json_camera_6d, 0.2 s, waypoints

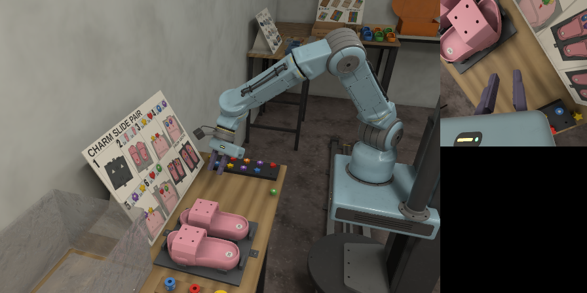R -23 62 1020, -33 94 7, -77 -31 56, 25. Base. Camera 673, 0 -86 -50
{"arm": {"position": [-0.023, 0.062, 1.020], "rotation": [-0.551, -0.132, -0.824, -0.766, -0.313, 0.562], "gripper": 0.025}, "base": [0.000, 0.000, 0.000]}

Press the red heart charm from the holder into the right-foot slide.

{"arm": {"position": [-0.006, 0.037, 1.061], "rotation": [-0.558, -0.131, -0.819, -0.760, -0.315, 0.568], "gripper": 0.025}, "base": [0.000, 0.000, 0.000]}
